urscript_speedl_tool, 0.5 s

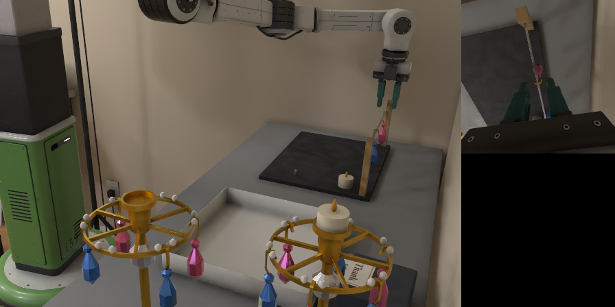R 460 384 1299, 0 100 0, 91 0 -42, 30. Base. Camera 1367, 1 39 92, 100 -1 0

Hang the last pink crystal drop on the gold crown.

speedl(in_tool([0.000, -0.001, 0.017, 0.00, -0.01, -0.01]), a=5)
rq_move(173)
set_base([0.000, 0.000, 0.000])
